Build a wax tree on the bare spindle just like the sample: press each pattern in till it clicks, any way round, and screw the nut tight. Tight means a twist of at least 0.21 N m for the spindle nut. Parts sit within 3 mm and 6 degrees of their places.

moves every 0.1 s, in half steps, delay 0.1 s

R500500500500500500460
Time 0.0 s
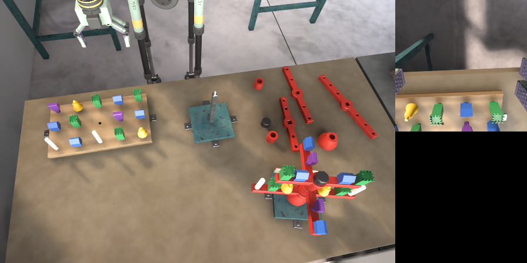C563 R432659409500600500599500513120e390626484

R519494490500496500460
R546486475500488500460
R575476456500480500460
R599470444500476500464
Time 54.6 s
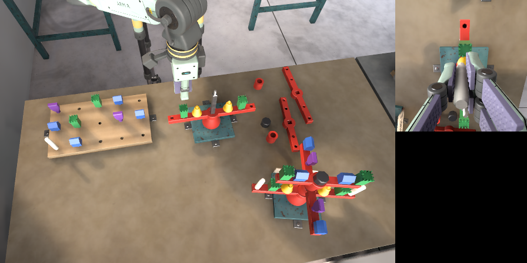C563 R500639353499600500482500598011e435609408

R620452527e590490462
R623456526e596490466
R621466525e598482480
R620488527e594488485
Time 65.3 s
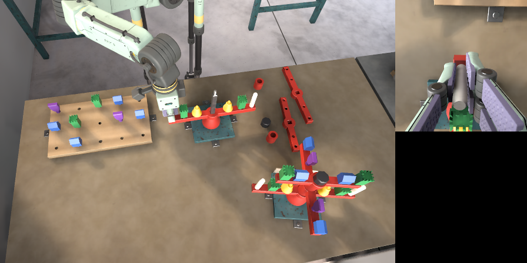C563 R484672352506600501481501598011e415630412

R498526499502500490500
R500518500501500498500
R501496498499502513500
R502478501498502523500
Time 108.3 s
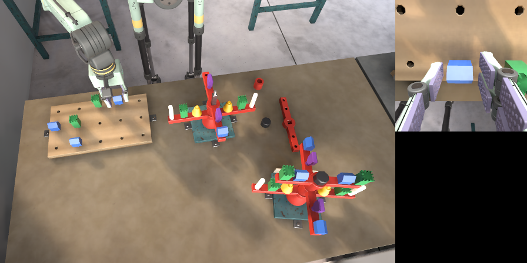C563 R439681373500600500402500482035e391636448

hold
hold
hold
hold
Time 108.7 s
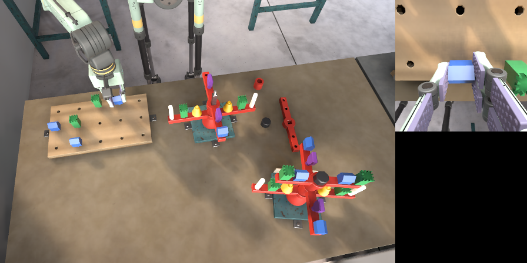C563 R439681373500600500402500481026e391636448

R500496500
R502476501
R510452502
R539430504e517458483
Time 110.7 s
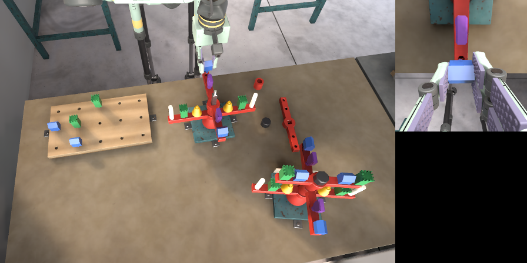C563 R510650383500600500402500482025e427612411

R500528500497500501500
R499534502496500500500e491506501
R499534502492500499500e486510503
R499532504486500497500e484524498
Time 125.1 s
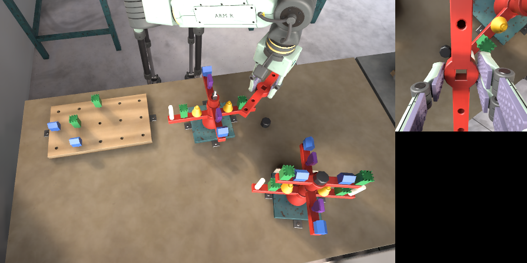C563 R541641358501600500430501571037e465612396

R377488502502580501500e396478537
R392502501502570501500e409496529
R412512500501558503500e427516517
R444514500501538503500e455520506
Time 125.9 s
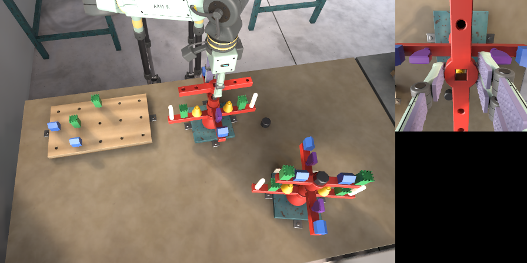C563 R515642358500600500481500598037e442612403

R501512498499500502500
R501526498
R501534498
R500534500
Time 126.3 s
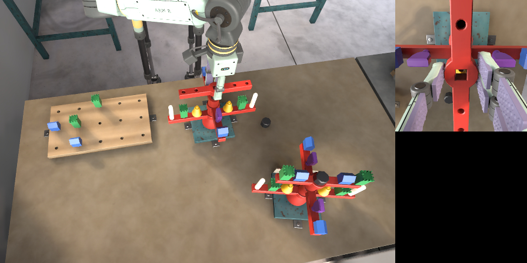C563 R515646358499600500481500598037e442614402

R500530500
R500526500
R500516500
hold
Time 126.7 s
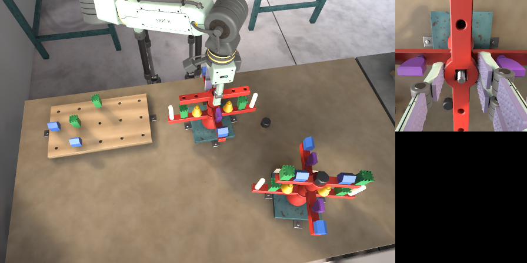C563 R515651358500600500481500598037e440617401

hold
R500502500500500500512
Re500492504
hold
hold
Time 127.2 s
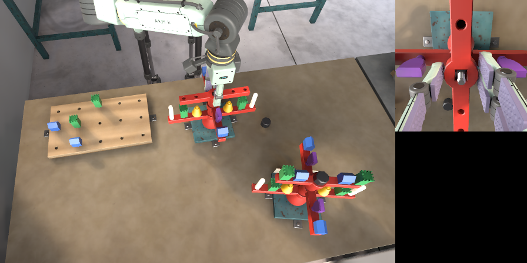C563 R515652358500600500481500598046e440616401

hold
hold
R498486499500502500500
R496464500
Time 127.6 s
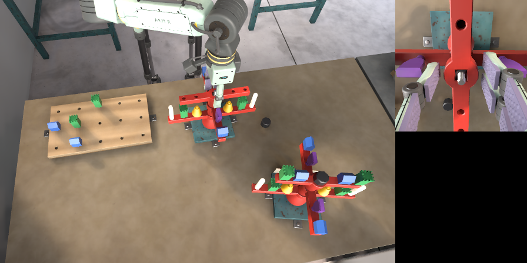C563 R515651358499600500482500598049e440615402

R472450494500512500500
R433450485500530500500e472476528
R398458476500546500500e453476540
R382470474500552500500e447484542
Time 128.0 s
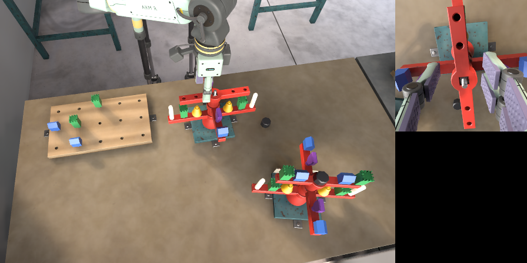C563 R502641355500600500502500600049e435611407

R376478472500554500500e447490542
R370486471500558500500e450494541
R370494471502558501500e454498540
R371502472501558503500e461500534
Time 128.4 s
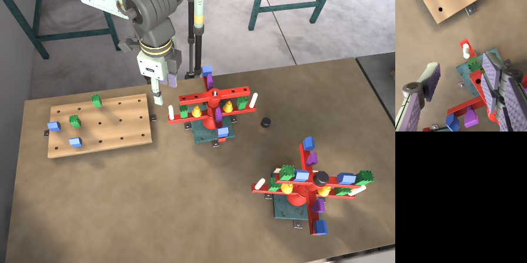C563 R474637349500600501543499590049e424610416

R374508471499556502500e465504529
R372518470499556502500e468508526
R371526472500556500500e471512521
R378534472499554502500e475514516
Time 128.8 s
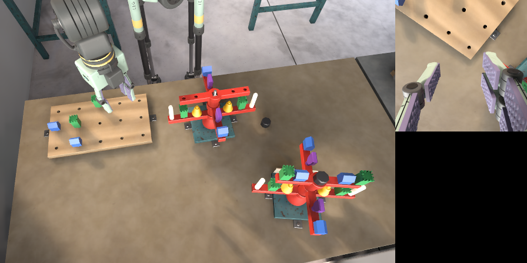C563 R447641343501600501576499565049e417611421

R382546474499554502500e475522510
R386558473499550502500e476530506
R396576475499546502500e475536503
R415594480497538501500e469542507
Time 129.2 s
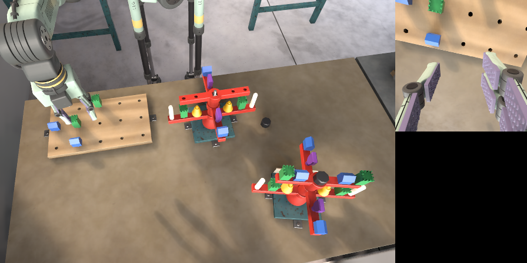C563 R422653337500600501595499532049e412617423

R441608486497526501500e467548509
R469608492499514502500e471548508
R489594496e478540507
R498576499
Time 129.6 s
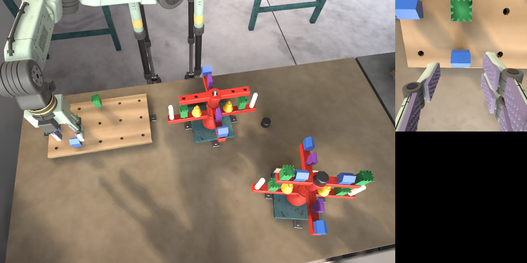C563 R413675335500600501598500519049e406627424

R500548500498500499500
hold
hold
hold
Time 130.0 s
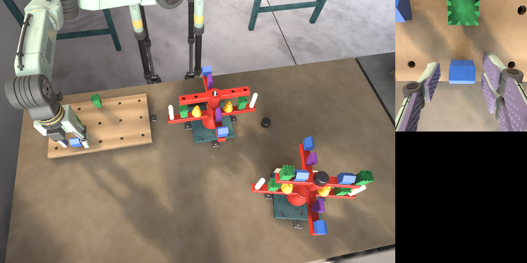C563 R413681335500600500598500519049e404630425

hold
R500502500500500500460
R500500500500500500460
R500500500500500500460
R500500500500500500460
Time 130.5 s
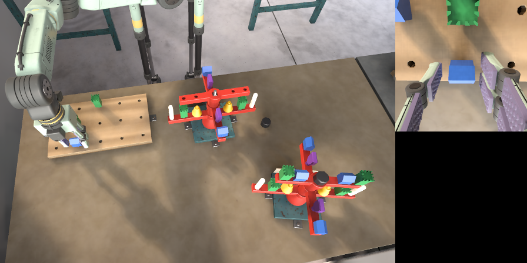C563 R413681335500600500598500519037e404631425

R500500500500500500462
hold
hold
hold
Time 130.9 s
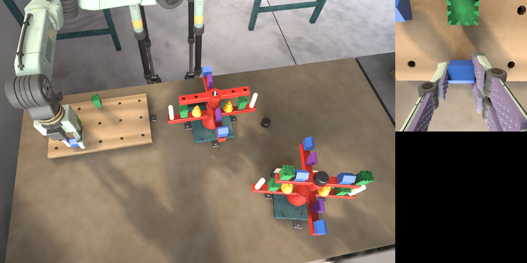C563 R413681335500600500598500519025e404631425

R503488499
R503464499
R518436503500508500500
R545414511500518500500e521450502
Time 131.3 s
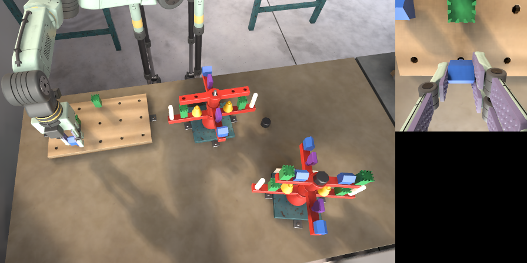C563 R415674335501600500599500516025e405628424

R573410517502528501500e526440504
R591416520502536501500e530442501
R601428522500540500500
R609434523501542498500e525472490
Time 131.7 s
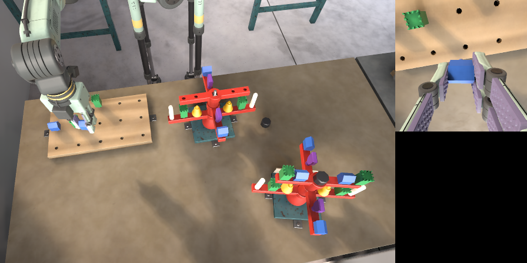C563 R433656339499600500600501491025e411615425

R613440524501544498500e527478485
R615444525501544498500e531478480
R614448527500544500500e535480477
R617452526501546498500e539486470
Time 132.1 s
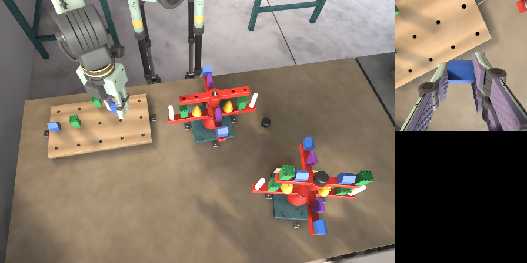C563 R457644345499600499592500460025e418610421

R620458527503548499500e545488466
R619464524503548499500e550488464
R618470526500548500500e552488464
R624474528500550500500e559492463
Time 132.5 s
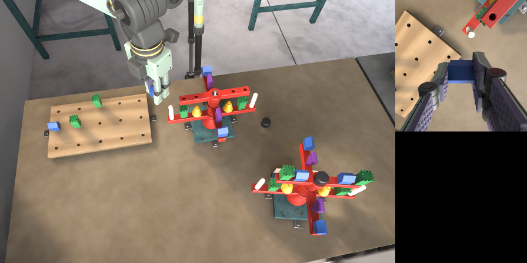C563 R483636351499600500572501431025e428608414

R627480527500550500500e564496460
R623486526501548498500e568496462
R625494527499550497500e572498463
R622504528498550499500
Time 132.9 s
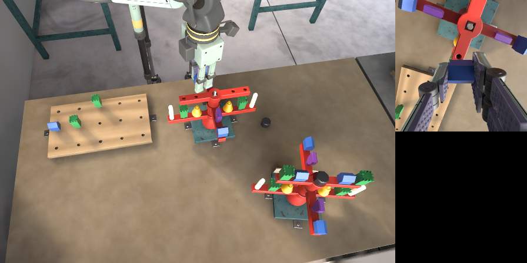C563 R510632357500600500542500409025e443606406

R607518524500542500500
R575534516501530498500
R538534508499516497500e513516483
R514518503499506497500
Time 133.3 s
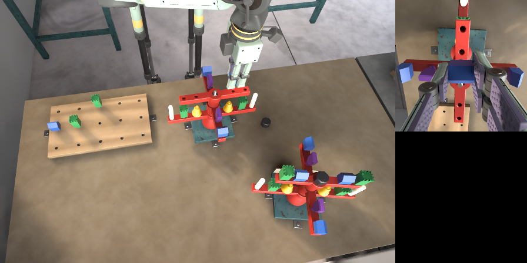C563 R527638360499600500520500402025e453607402

hold
hold
hold
R499512497501500498500
R499524497
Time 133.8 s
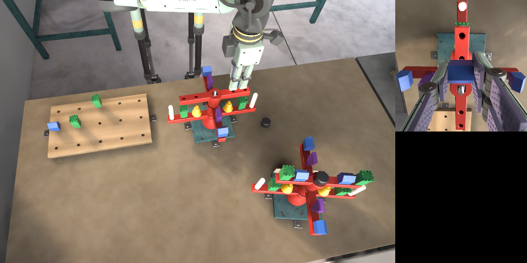C563 R528639361500600500520500402025e452608401

R499530497499500502500
R500530500498500506500
R504528501498500512500
R506524502496500516500
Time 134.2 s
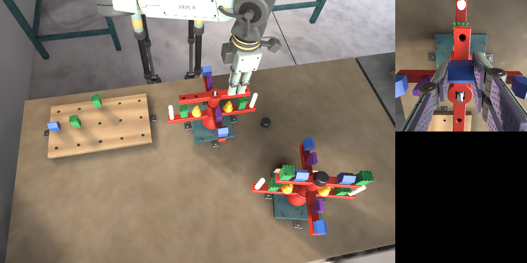C563 R528645360498600499520500402025e453610400

R504520501498500512500
R501516498
R496504499504500489500
R493492497506500479500
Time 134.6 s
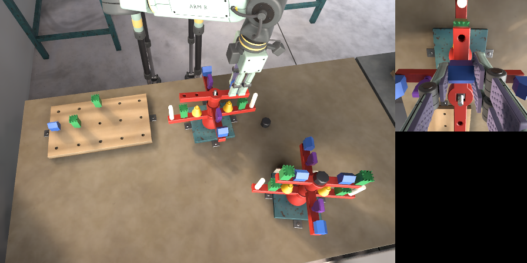C563 R528645361491600497520499402025e454609400

R494492498505500482500
hold
hold
hold
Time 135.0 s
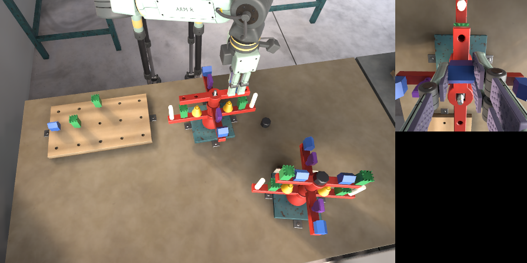C563 R528644360501600500519500402025e451611400

hold
R500500500500500500518
hold
hold
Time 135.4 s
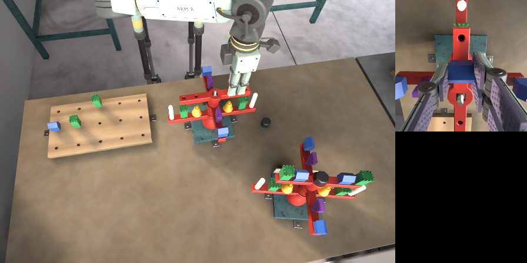C563 R528644360501600500519500402031e451611400

hold
hold
hold
R500488500
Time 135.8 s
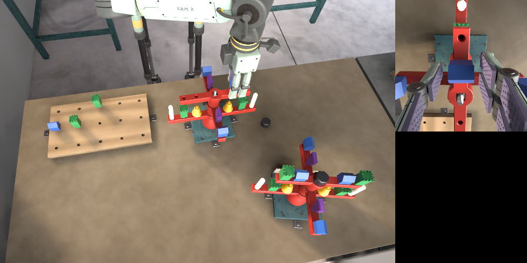C563 R528644360501600500519500402043e451611400

R500468500e510482508
R496452500e511476511
R487444499500496500500e508478512
R459448495501486498500e486486514
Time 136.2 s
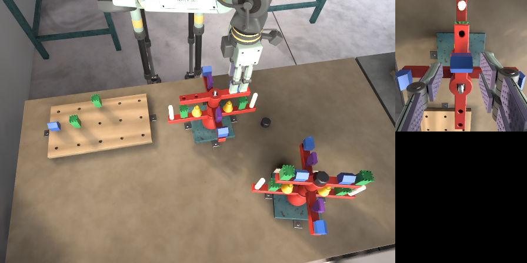C563 R527637360501600500520499402043e452608401

R417460492500472500500e454498519
R384478490500462500500e427512521
R374496488500458500500e419524520
R372510487501456503500e419532522
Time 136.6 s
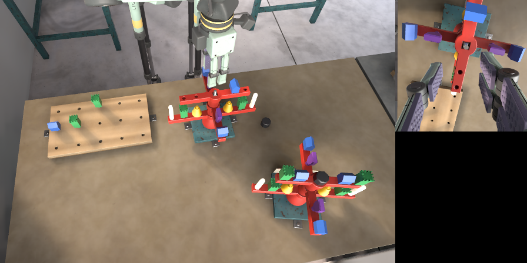C563 R505630358502600500544499410043e439609406

R369518488501456503500e419530531
R368522488501456503500e422524541
R366522487500456500500e427518545
R369520488500456500500e435516546
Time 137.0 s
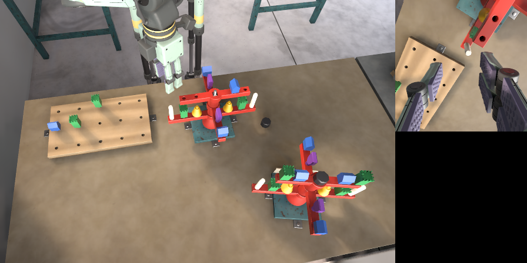C563 R477634355501600500571499429043e422614414

R368522488499454502500e442516546
R371520489499456502500e451514543
R369520488501456503500e459514540
R372520487501456503500e465516536
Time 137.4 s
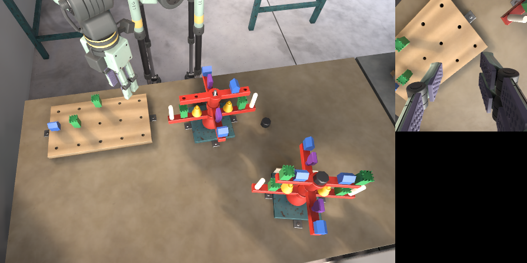C563 R448638353501600501590499457043e410618424

R372522487499456502500e469514531
R374524488499456502500e475510531
R374526488499456502500e482500530
R377534487499458502500e483508521
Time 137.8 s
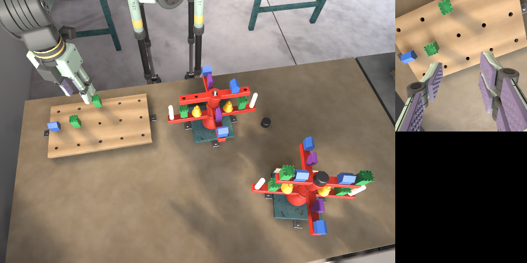C563 R420643350501600501599499489043e405620430

R380550488497460501500e479524516
R397574488497466501500
R420596491499472502500e475544514
R449608493499480502500e476536519
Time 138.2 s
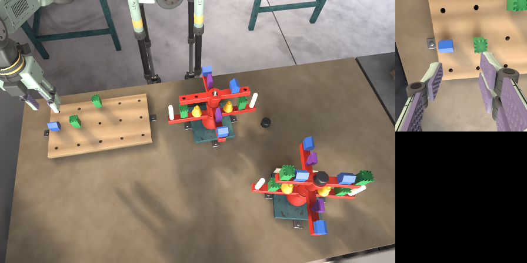C563 R398658348501600501599499514043e400628433

R475610497e476538523
R492596499499498502500e480544514
R500578500e485536511
R501548498
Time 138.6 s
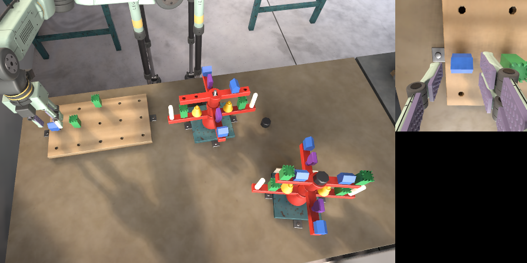C563 R394679348500600501598500519043e396636436

R502522501
hold
hold
hold
R500500500500500500460
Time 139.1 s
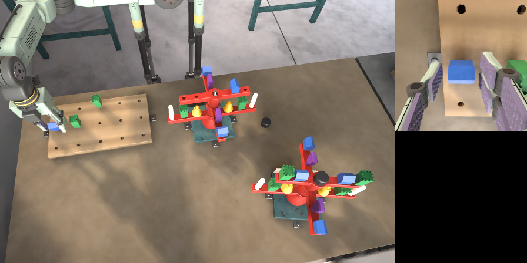C563 R395682348500600500598500518043e395637437

R500500500500500500460
R500500500500500500460
R500500500500500500464
hold
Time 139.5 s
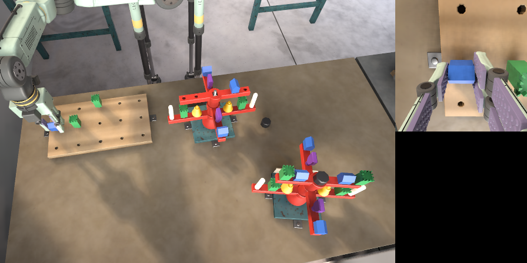C563 R395682348500600500598500518026e395637437

hold
hold
hold
R501486498
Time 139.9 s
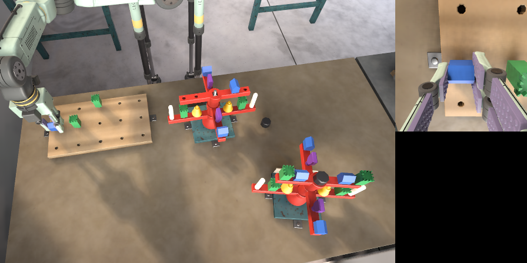C563 R395682348500600500598500518025e395637437

R501462498
R515432501500506500500
R540408502500516500500e519450496
R567400504500528500500e523442492
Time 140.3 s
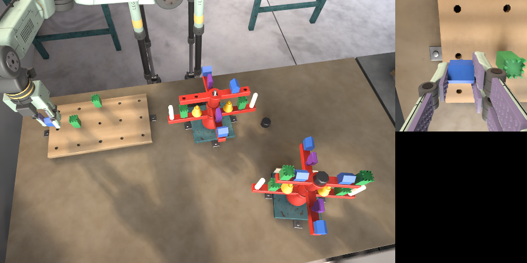C563 R398669348500600500599500513025e398631436

R590408507500536500500e525444490
R600426506500542500500e526452489
R613434507501548498500e530452484
R615444508501548498500e532454482
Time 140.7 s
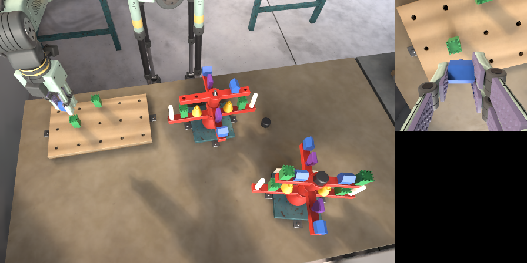C563 R420651350500600500598500482025e403619434

R619450507501550498500e535456481
R624454507501552498500e540456479
R626462508501552498500
R628468508501554498500e541478465
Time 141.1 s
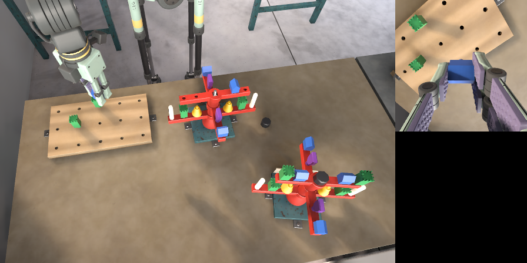C563 R446641351500600500585500447025e412610429

R628474508501554498500e544484459
R629482509501554498500e547492451
R629490509500554500500e548500448
R630496507500556500500e553504445
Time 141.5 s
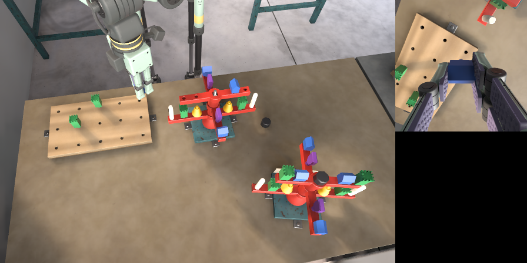C563 R474637353500600500558500418025e422608420

R632500508501556498500e561502446
R615506508499550497500e557504453
R596512507498542499500
R559512503501526498500
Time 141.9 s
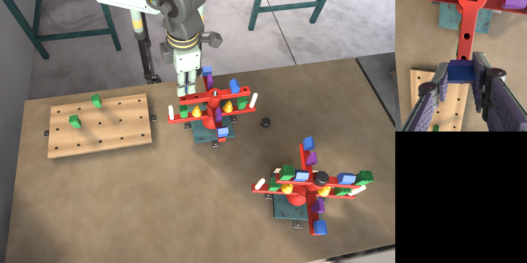C563 R499638355500600500524500403025e434608410

R527506502501512498500
hold
hold
hold
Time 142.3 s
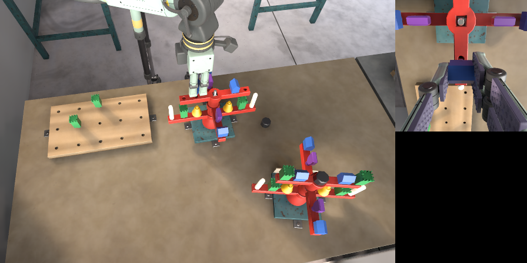C563 R502639355500600500519500402025e436608409

hold
R500512500499500497500
R500524500
R498530499500500494500
R496528499501500492500
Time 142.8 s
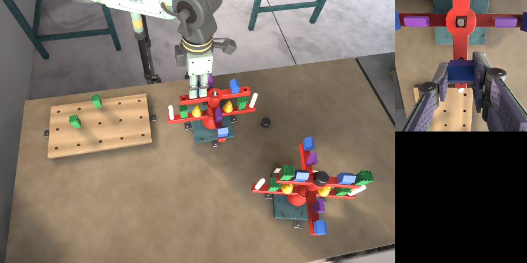C563 R502642355502600500519500402025e433610409

R498528499501500485500
R496526499503500482500
R498520499
R501516498503500499500
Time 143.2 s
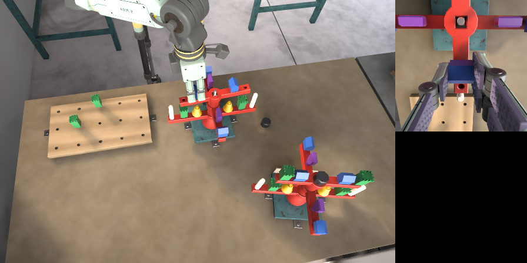C563 R501646355512599501518498402025e428615409

R504504500499500513500
R509494499497498520500
R506494500498500516500
hold
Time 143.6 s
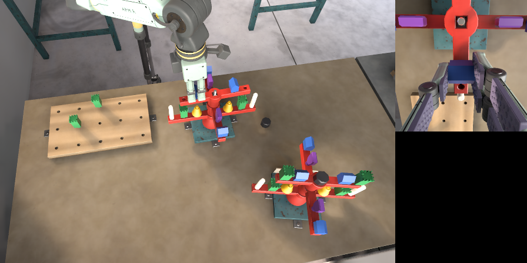C563 R502645355503600500519500402025e433611408

hold
R501500498500498500514
hold
hold
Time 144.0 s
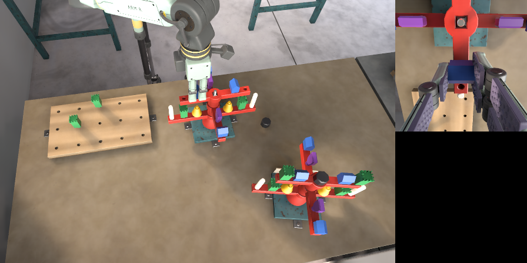C563 R502645355502600500519500402029e433611408

hold
R500494500
R500472500e508480507
R499448502
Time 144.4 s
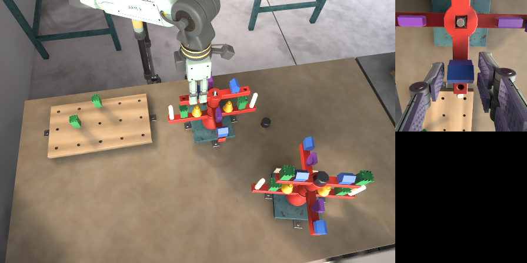C563 R502644355502600500519500402039e434610409

R488430510
R471430519
R442458533499502502500
R417498549e428502554
